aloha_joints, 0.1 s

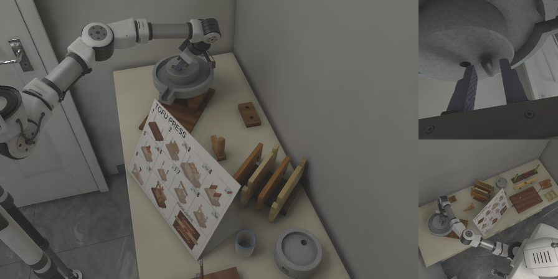R joints -23 103 112 54 90 106 44, 867 98 204, -21 54 -82, -93 -36 0, 30. Torso joints 686. Base. Camera 206 -776 1020, 45 48 -75, 73 -68 0
[-0.402, 1.795, 1.958, 0.943, 1.575, 1.854, 0.763, 0.28, 0.686, 0.000, 0.000, 0.000]

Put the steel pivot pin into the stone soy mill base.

[-0.400, 1.790, 1.971, 0.943, 1.568, 1.841, 0.759, 0.28, 0.687, 0.000, 0.000, 0.000]
